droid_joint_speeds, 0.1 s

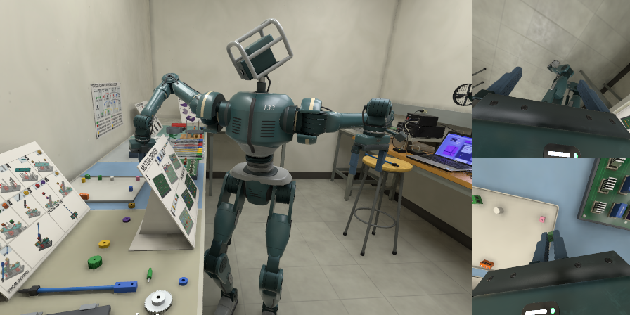R joints 47 125 -78 131 -96 65 -38, 163 -512 98, -12 -15 -98, -77 64 -1, 11. L joints 89 128 -69 141 -73 102 -123, 161 426 224, 0 -1 -100, 66 -75 1, 110. Torso joints 378. Base. Camera 1105 277 500, -90 -31 -29, -34 94 5

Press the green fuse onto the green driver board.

[-0.03, 0.23, -0.24, 0.29, -0.10, -0.16, 0.50, 1.00, 0.00, -0.01, 0.00, 0.00, 0.00, 0.00, 0.01, 0.00, 0.000, 0.000, 0.000, 0.00]
